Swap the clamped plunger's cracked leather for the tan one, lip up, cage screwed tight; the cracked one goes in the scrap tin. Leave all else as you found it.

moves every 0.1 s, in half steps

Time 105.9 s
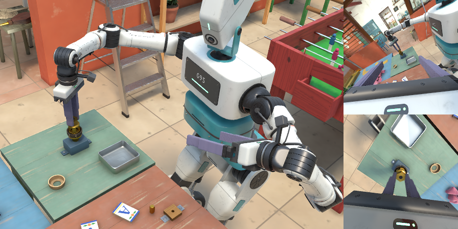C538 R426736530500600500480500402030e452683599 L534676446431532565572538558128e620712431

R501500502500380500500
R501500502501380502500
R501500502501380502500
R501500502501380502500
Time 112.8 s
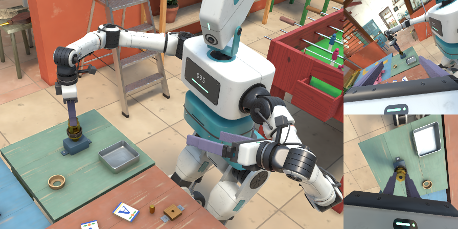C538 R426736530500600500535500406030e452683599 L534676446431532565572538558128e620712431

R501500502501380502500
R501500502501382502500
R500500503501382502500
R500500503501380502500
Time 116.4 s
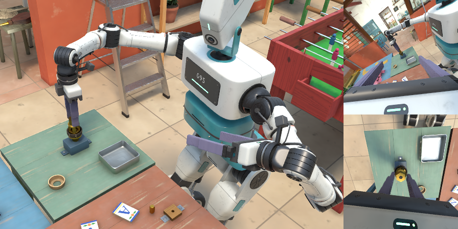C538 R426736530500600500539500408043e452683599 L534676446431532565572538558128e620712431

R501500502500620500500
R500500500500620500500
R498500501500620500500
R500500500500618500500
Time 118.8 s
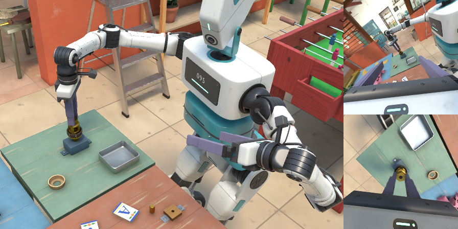C538 R426736530500600500502500400030e452683599 L534676446431532565572538558128e620712431

R501500502500380500500
R501500502502380499500
R501500502501382502500e500494500
R501500502501382502500
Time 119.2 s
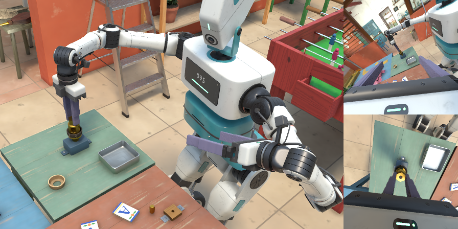C538 R426736530500600499579500439030e452683599 L534676446431532565572538558128e620712431

R500500503501380502500
R500500503503380500500
R500500503501380502500
R500500503501380502500
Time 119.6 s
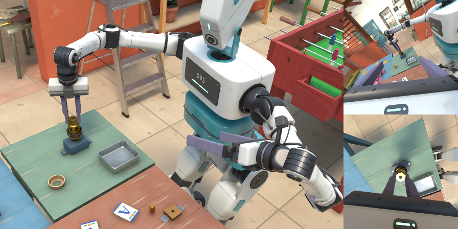C538 R426736530500600499597500524030e452684599 L534676446431532565572538558128e620712431

R500500503501380502500
R500500503501382502500
R498500504501382502500
R497500502501380502500
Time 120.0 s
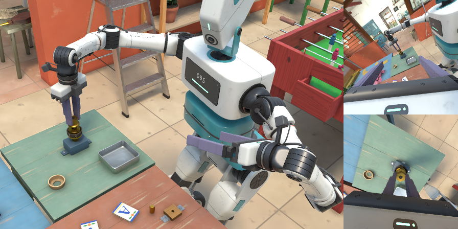C538 R426736530501600500542500591030e452684599 L534676446431532565572538558128e620712431

R497500502501380502500
R497500502500380503500
R498500501500384503500
R498500501501396502500
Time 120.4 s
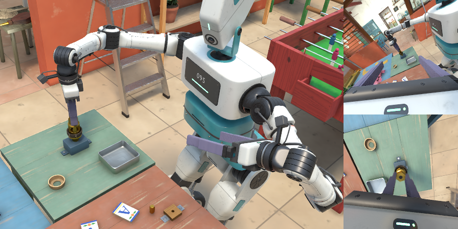C538 R426736530500600500457500590030e452685599 L534676446431532565572538558128e620712431

R498500501501414502513
R498500501501450502500
hold
R499500498498498501500
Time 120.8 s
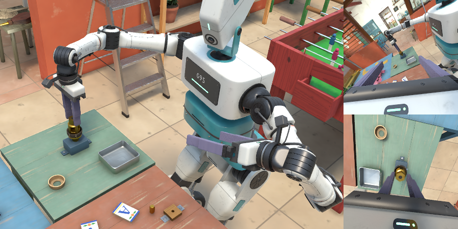C538 R426736530500600500432500573043e452685598 L534676446431532565572538558128e620712431

R499500498498508501500
R500500500500550500500
R500500500500594500500
R500500500500614500500
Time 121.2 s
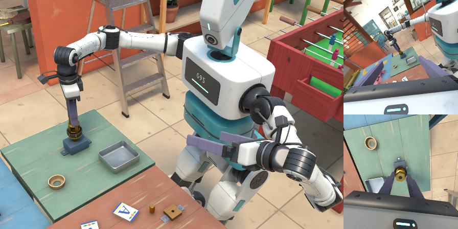C538 R426736530500600500472500596043e452685599 L534676446431532565572538558128e620712431

R500500500500618500500e501492502
R500500500500620500500
R500498500500620500500
R500500500499620498500
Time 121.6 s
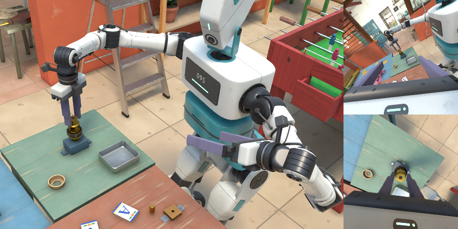C538 R426735530500600500557500582043e452684598 L534676446431532565572538558128e620712431

R500500500497620500500
R500502500498620501500
R500500500500620500500
R500500500500618500500
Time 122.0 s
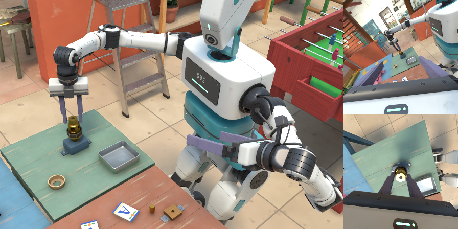C538 R426735530500600500600500506043e452684599 L534676446431532565572538558128e620712431

R500500500500618500500
R500500500500620500500
R500500500500620500500
R500500500498620501500
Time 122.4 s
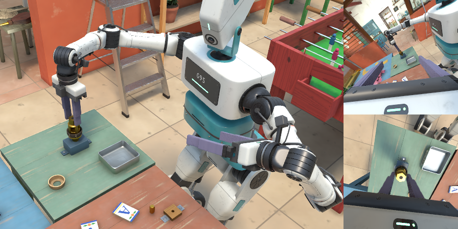C538 R426736530500600500567500426043e452684598 L534676446431532565572538558128e620712431

R500500500498620501500e501492504
R500500500500620500500
R500500500499618498500
R502500499500618500500
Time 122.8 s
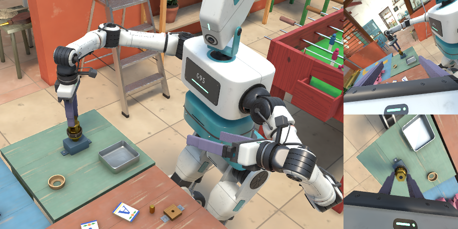C538 R426736530500600500485500401043e452683599 L534676446431532566572538558128e620712431

R500500500500620500500
R500500500500620500500
R500500500498618501500
R500500500500604500500
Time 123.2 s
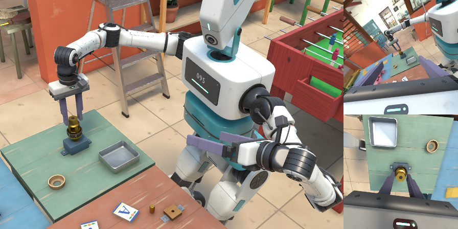C538 R426736530499600500414499449043e452682599 L534676446431532565572538558128e620712431

R500498500500584500460
R500500500500550500460
R500500500500518500460
hold
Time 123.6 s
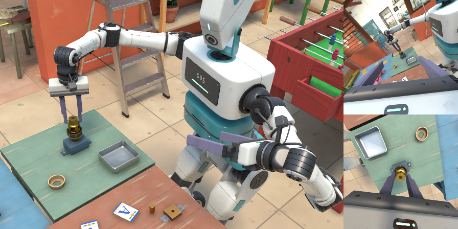C538 R426736530500600500403500478031e452682599 L534676446431532565572538558128e620712431

R500500500500500500460
hold
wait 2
R500500500500454500500
R500500500500408500500
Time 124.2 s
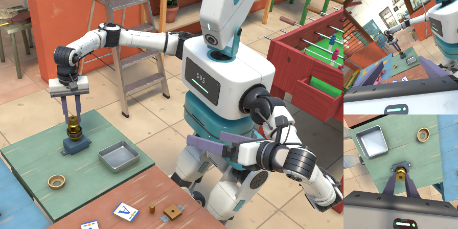C538 R426736530500600500406500465030e452682599 L534676446431532565572538558128e620712431

R500500500500390500500
R500500500500390500500
R500500500500390500500
R500500500500390500500
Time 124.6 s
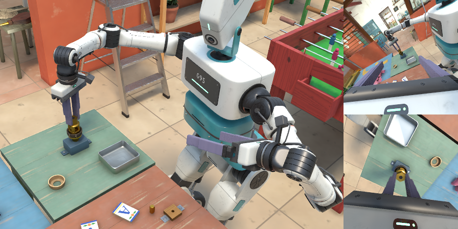C538 R426735530500600500462500408030e452683599 L534676446431532565572538558128e620712431

R500500500500390500500
R501500502501390502500
R501500502501390502500
R501500502501390502500
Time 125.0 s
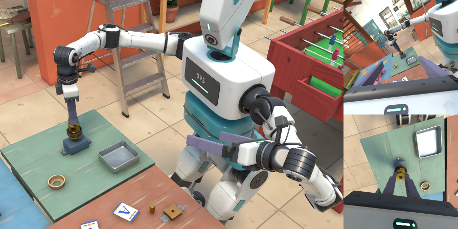C538 R426735530500600500542500409030e452684599 L534676446431532565572538558128e620712431

R501500502501390502500
R500500503501390502500e500492500
R500498503501390502500
R500498503501390502500
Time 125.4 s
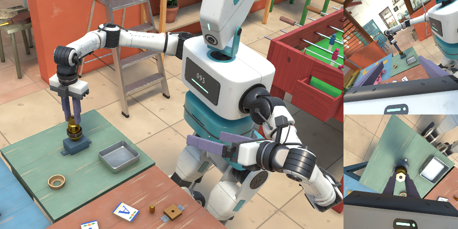C538 R426735530500600499595500469030e452683599 L534676446431532565572538558128e620712431

R500496503501390502500
R500496503501390502500
R500494503501390502500
R500494503501390502500
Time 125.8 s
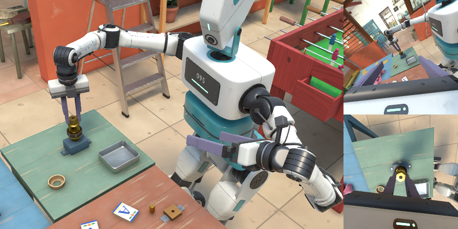C538 R426735530501600500587500549030e452684599 L534676446431532566572538558128e620712431

R498492501501390502500
R498492501501390502500
R498492501500392503500
R498492501500394503500
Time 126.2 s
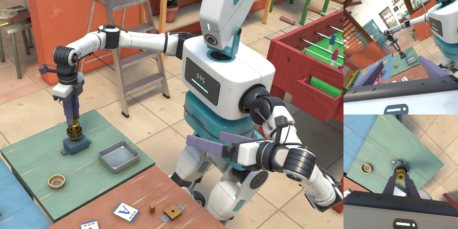C538 R426735530501600500524500597030e452684598 L534676446431532566572538558128e620712431

R498492501500406503500
R498492501500424503500
R498496501501444502500
R500500500500462500500
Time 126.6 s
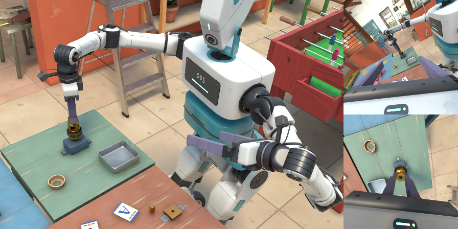C538 R426734530500600500466500594030e452684599 L534676446431532565572538558128e620712431

R500500500500480500500
hold
hold
R500484500 L489506508502500499460
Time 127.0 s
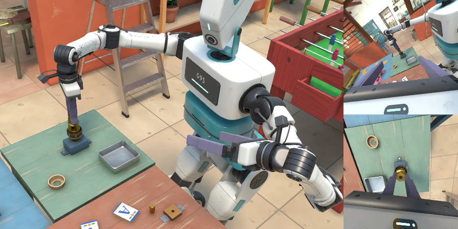C538 R426734530500600500458500591030e452684599 L534676446431532565572538558128e620712431

R500470500 L476514521502500499460
R497458502491500502500 L458524537503498498460
R490456507482500503500 L441532548504496495500
R479462516464500510500 L427538559505496494468
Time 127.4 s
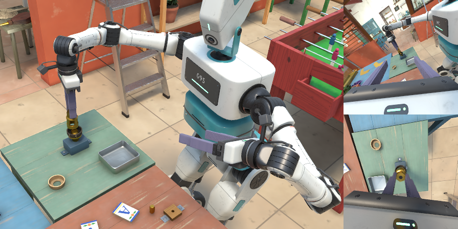C538 R425727531498600493458505591030e452682602 L525681453431532565573535559088e619713431

R470474520452500516500 L420542566505496494500
R465484527448502524500 L415544570505496494500
R463488528451502535500 L412544570507494492500
R461492528457504543500 L414546568507492492500
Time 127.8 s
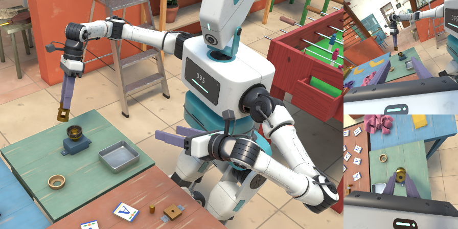C538 R417723536479589458455529584030e456689630 L507691468432533565573528563075e615711429

R462494529462506546500 L414546568505492494500
R466494528471508547500 L412546570504492492500
R471494525478508544500 L412546570504492492500
R481496517487506533500 L411548568504490492500
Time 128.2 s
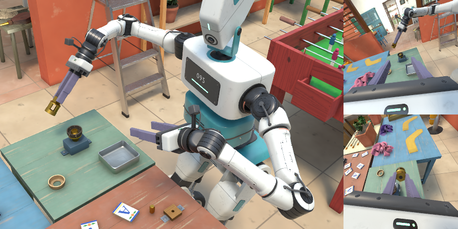C538 R410722542449564443449531580030e467695650 L488701483430535562571521567075e597717427

R488496511493504520500 L413548567503490490500
R494496505496502511500 L413548567503488488500
L413548567502486486500
L413548567500484487500
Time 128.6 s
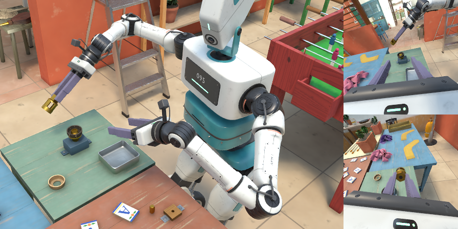C538 R408722543442557442447529580030e469696654 L469712498429540558567513573075e576721430

L411548565500484487500
L413548564499482486500
L415548563498482484500
L421548558499482486500
